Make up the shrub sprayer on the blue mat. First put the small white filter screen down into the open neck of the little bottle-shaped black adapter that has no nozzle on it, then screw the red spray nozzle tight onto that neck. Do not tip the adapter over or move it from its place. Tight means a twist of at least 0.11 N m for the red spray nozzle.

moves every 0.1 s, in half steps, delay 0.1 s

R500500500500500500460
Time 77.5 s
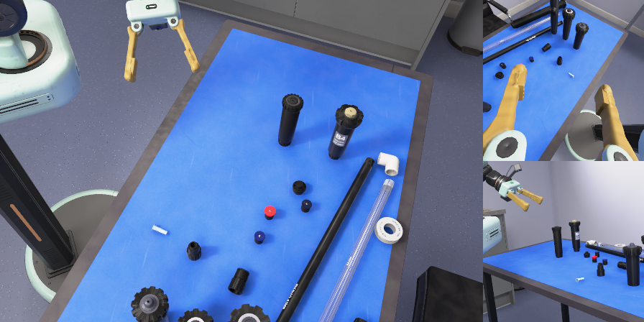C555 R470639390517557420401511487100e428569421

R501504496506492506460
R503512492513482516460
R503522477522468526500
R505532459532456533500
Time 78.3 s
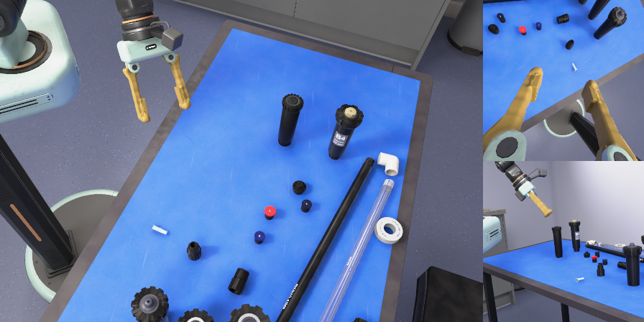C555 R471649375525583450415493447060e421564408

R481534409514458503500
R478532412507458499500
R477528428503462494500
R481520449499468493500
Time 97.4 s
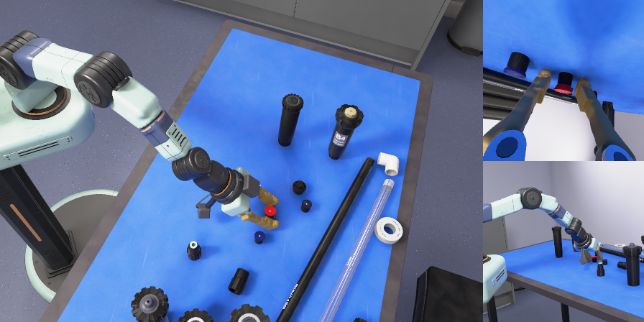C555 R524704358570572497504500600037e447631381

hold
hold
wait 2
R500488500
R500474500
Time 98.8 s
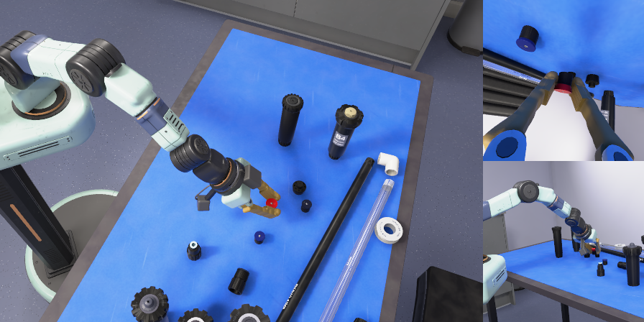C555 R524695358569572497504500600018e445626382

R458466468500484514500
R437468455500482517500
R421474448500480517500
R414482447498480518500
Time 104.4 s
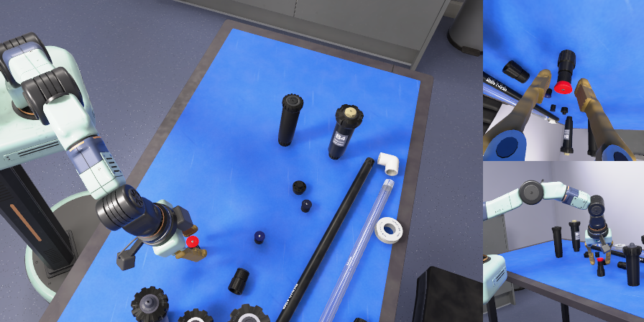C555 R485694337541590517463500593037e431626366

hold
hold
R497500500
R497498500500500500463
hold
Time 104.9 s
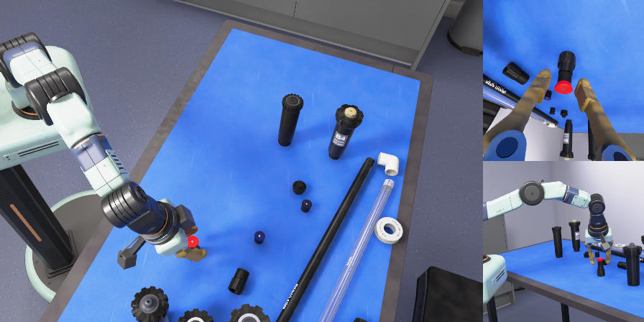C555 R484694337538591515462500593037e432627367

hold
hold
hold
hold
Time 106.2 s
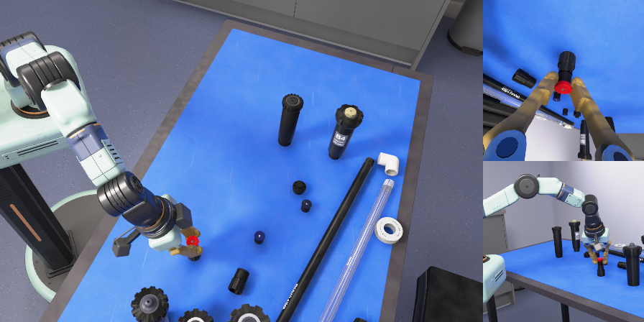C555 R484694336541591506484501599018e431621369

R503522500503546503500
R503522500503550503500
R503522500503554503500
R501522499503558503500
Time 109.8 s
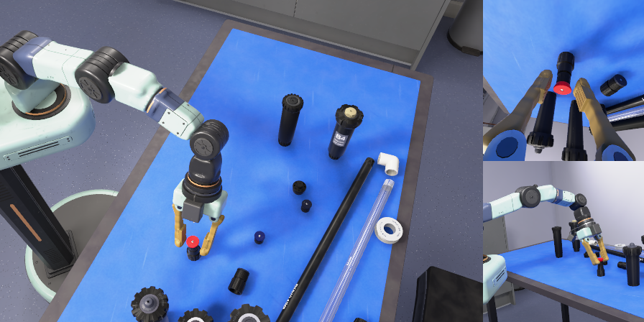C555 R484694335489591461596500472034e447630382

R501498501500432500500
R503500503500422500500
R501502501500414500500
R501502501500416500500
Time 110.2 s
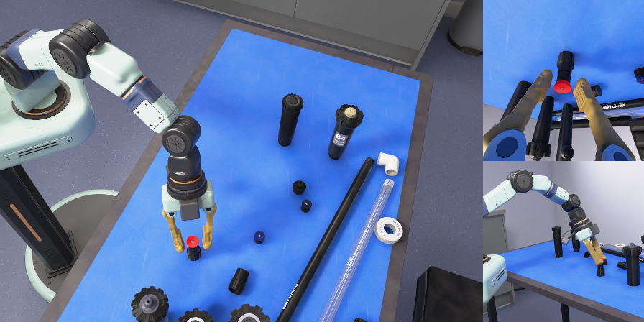C555 R484693336510591460597500523034e441617383

R501500501500422500500
R501500501500424500500
R501500501500424503500
R501500501499424501500
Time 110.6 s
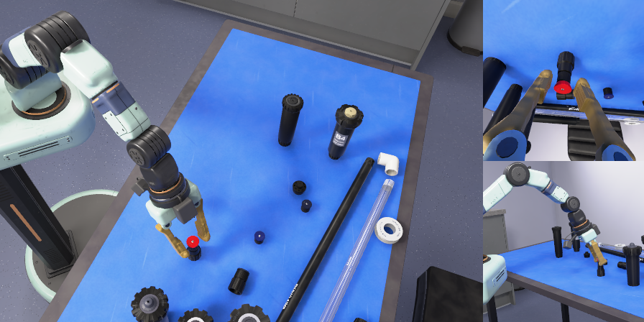C555 R484693336530591472569500572034e434612381

R501502501500422500500
R501502501500416500500
R503500503500414500500
R503500503500418500500
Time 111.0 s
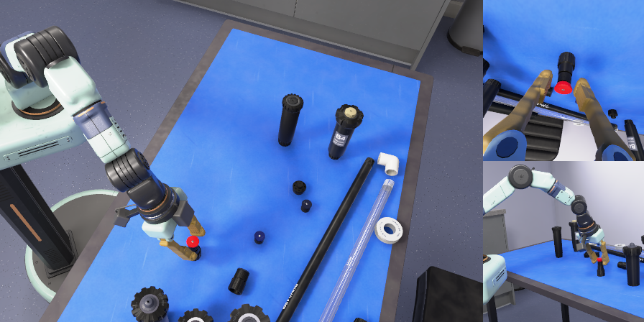C555 R484694336540591492519500598034e431614375

R500500503500426500500
R499500501500436500500
R499500501500450500500
R499502501500474500500
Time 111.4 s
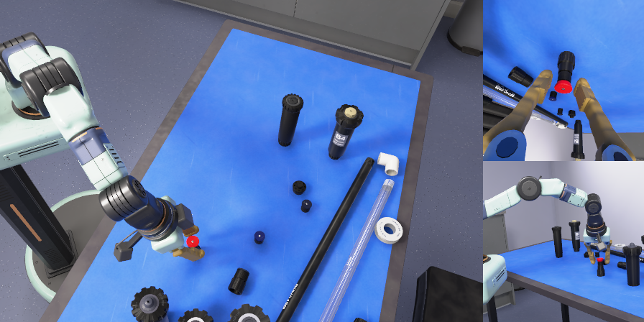C555 R484693336539591513469500595034e432623368

R500502500500492500500
hold
hold
hold
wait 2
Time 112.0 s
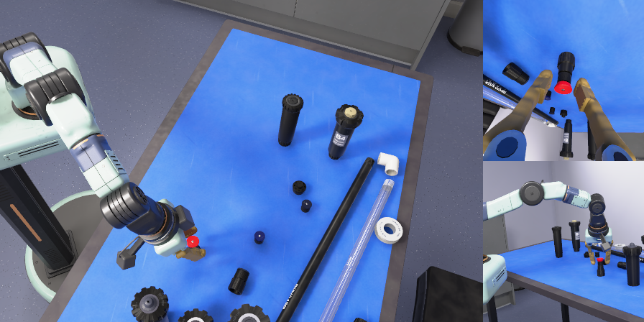C555 R484694336538591516462500593034e432627366

R500498500
hold
hold
hold
R500500500500500500466
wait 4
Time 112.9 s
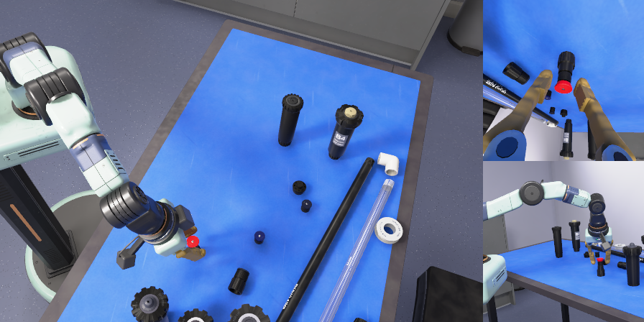C555 R484693336538591516462500593034e432627367

hold
hold
hold
R500504500
R501516501
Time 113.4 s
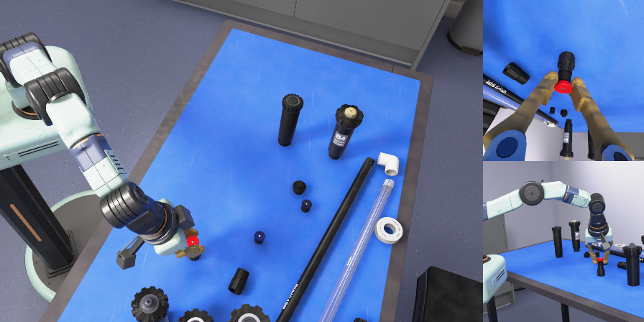C555 R484693336538591516462500593018e432627367

R503524500500504500500
R503524500501516501500
R503522500501528501500
R504522499500536503500
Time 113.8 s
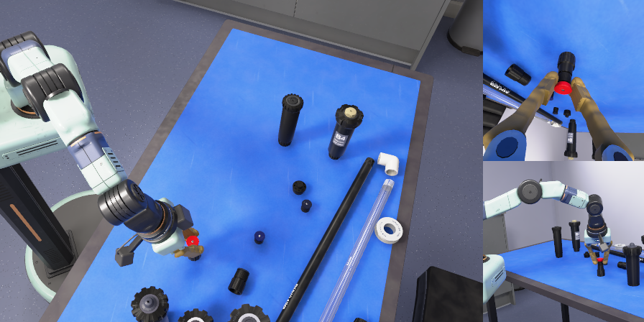C555 R484694336540591512470501595018e432626367

R504522499501538504500
R504520499503540503500
R503520497503544503500
R503520497503548503500
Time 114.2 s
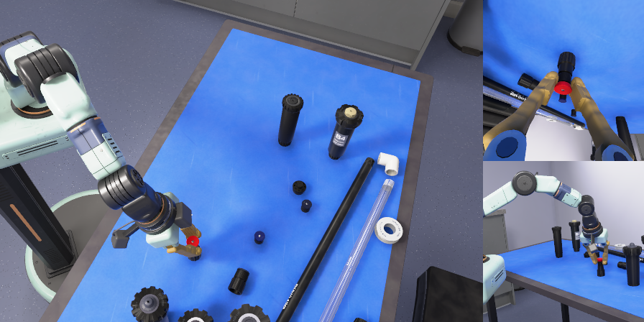C555 R484694336542591500497501600018e431619370

R503520497503552503500
R503520497503556503500
R503520497501560501500
R501520496501564501500
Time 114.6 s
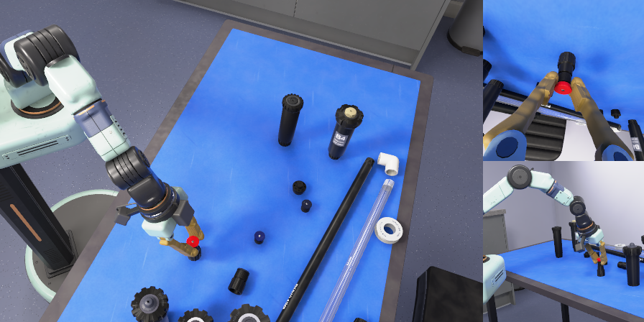C555 R484694336539591485535501594018e432615375

R501520496504566501500
R501520496504566501500
R501520496503566500500
R501520496503566500500
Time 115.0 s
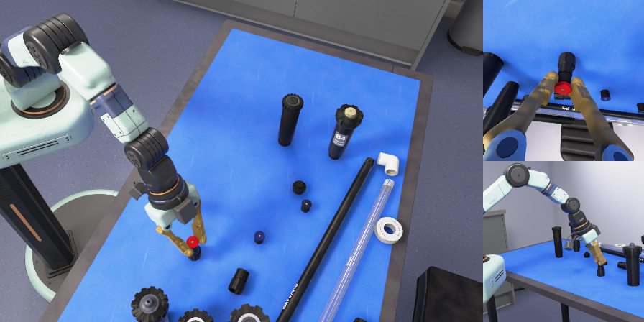C555 R484694336528591469573501568018e434613380

R501520496503566500500
R499520496503564500500
R499520496503560500500
R499520496503558500500
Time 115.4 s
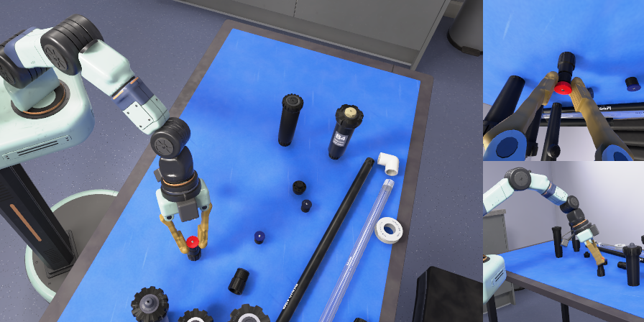C555 R484694335512591460596500528018e439616382

R499520496503554500500
R499520496503550500500
R499520496503546500500
R499520496501542501500
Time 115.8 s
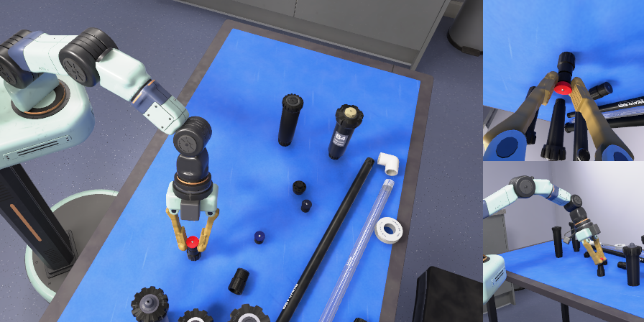C555 R483694335497591459600500491018e444622383

R499520496500538500500
R499520496501536499500
R499520496503530500500
R499520496501518501500
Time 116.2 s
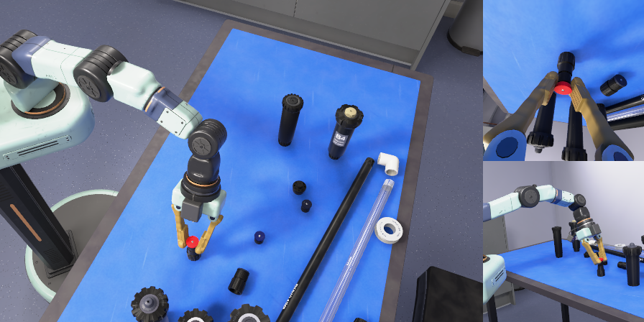C555 R483694335487591461594499466018e447630382

hold
hold
R500510497
R501502499501500501516
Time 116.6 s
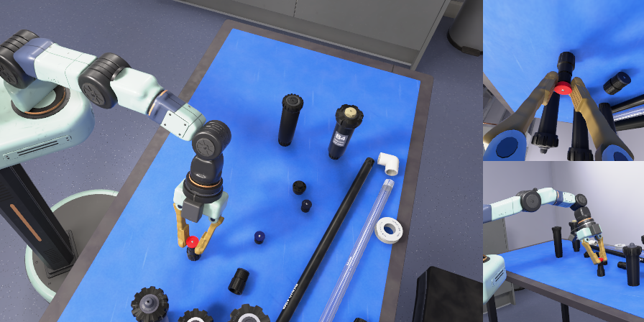C555 R483694335485591462592499461018e448634382

R500500500
hold
hold
hold
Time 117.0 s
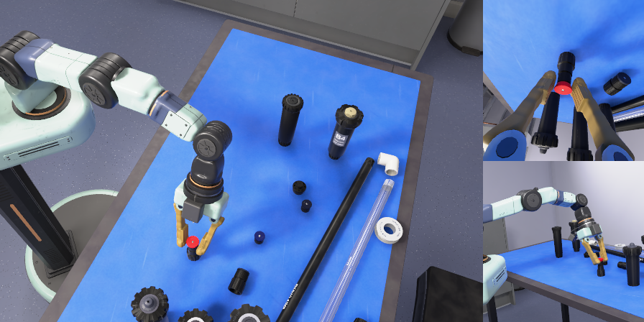C555 R483694335484591462592500461033e448633382

hold
R501500499500496500500
R501498499500478500500
R501496499500456500500
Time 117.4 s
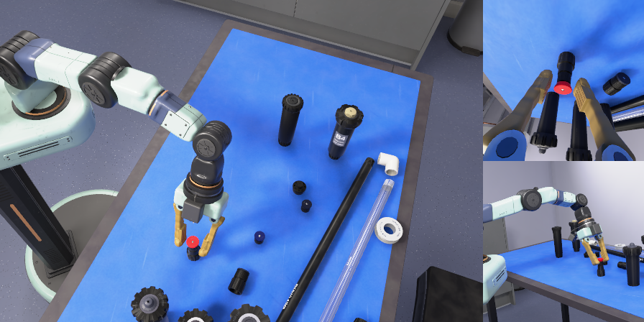C555 R483694335485591462593500464034e448633382

R500496500501440499500
R501498501501432499500
R501500501500422500500
R501502501501414501500
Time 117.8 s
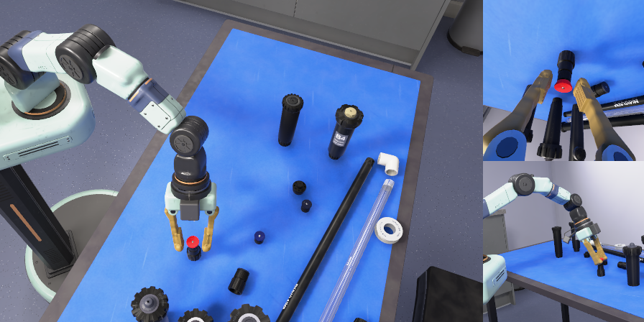C555 R484693335501591459600499501034e443620383

R503502503501416501500
R501500501500422500500
R501500501500424500500
R501500501500424500500
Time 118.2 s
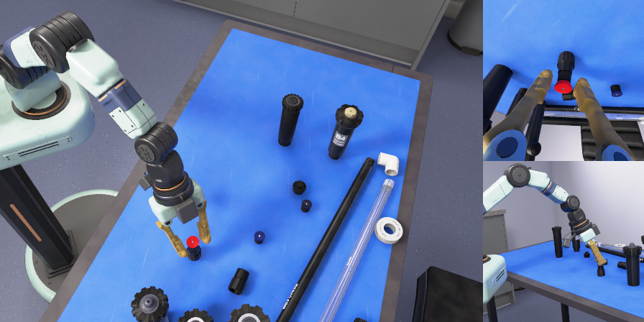C555 R484693336525591468579500562034e436613381

R501500501500424500500
R501502501500422500500
R501502501500416500500
R503500503500414500500
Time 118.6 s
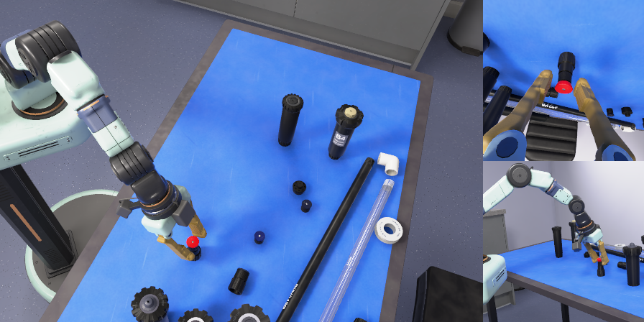C555 R484694336538592487534499594034e432613376

R501500504499418499500
R500500503499426499500
R499500501500436500500
R499502501500450500500
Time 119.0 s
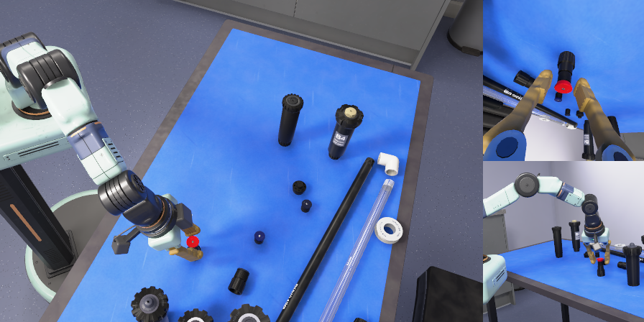C555 R484693336540591507484500599034e431621369

R500502500500474500500
hold
hold
R501500501500500500466
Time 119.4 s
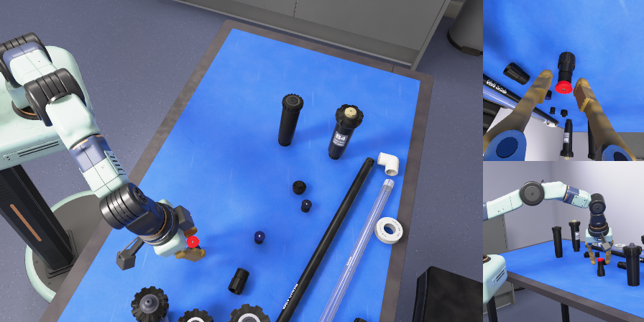C555 R484694336538591516462500593034e432627366

hold
R500500500
hold
hold
hold
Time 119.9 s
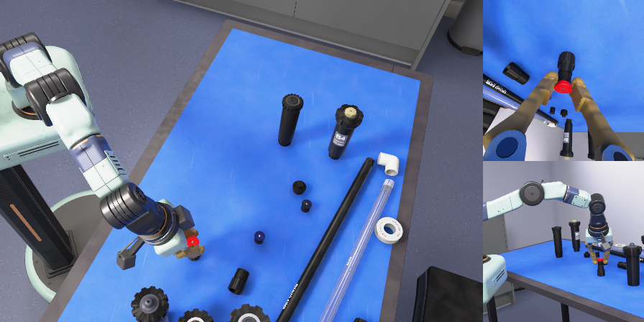C555 R484693336538591516462500593018e432627366

R500502500
R501510501
R503520503
R504524501500510500500
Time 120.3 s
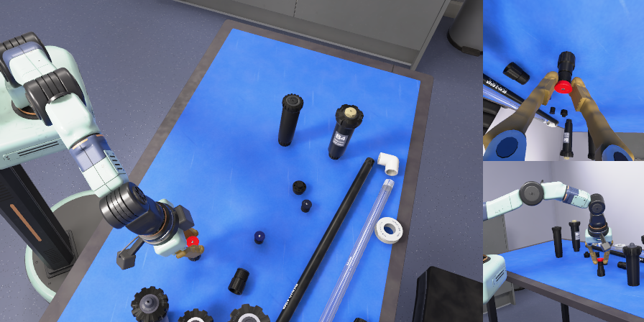C555 R484694336538591515462500593018e432627366

R503524500501524501500
R503524500501532504500
R503522500501536504500
R503522500503540503500
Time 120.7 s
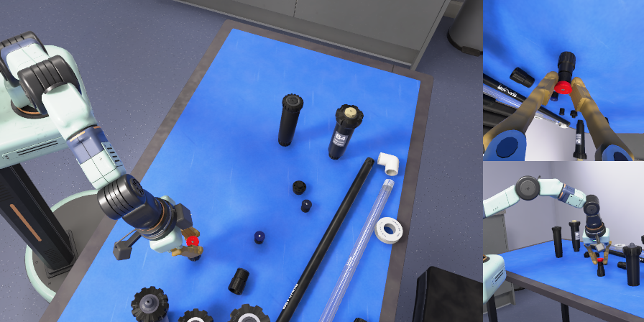C555 R484694336541591508479501598018e432623368

R504522499503542503500
R504522499503546503500
R503522497503550503500
R503522497503554503500
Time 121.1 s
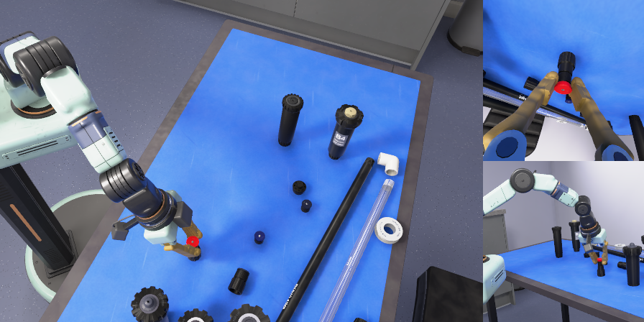C555 R484694336542591495511501599018e431617372

R503522497503558503500
R503522497503562503500
R503522497504564501500
R501522496504566501500
